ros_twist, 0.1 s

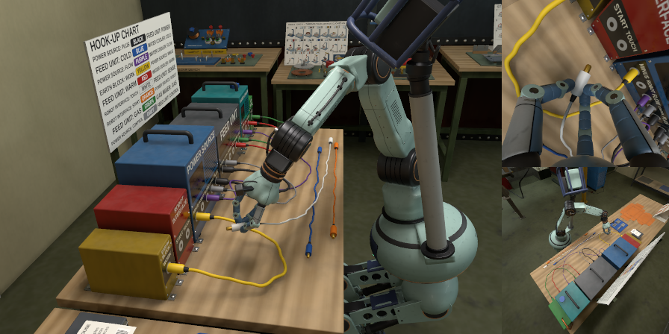R 411 383 122, 50 7 -86, 38 -91 15, 9, tips 0 -26 145, 5 1 147, -5 2 146. Base. Camera 200 1225 719, 19 -87 -46, -98 -18 -5

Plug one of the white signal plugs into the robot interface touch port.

twist: {linear: {x: 0.109, y: -0.016, z: -0.038}, angular: {x: 0.00, y: 0.00, z: -0.72}}
gripper: {position: 0.022}
thumb: {thumb_x: 0.000, thumb_y: -0.021, thumb_z: 0.020}
index: {index_x: 0.030, index_y: 0.010, index_z: 0.050}
middle: {middle_x: -0.020, middle_y: 0.010, middle_z: 0.040}
cmd_vel: {linear: {x: 0.000, y: 0.000}, angular: {z: 0.00}}
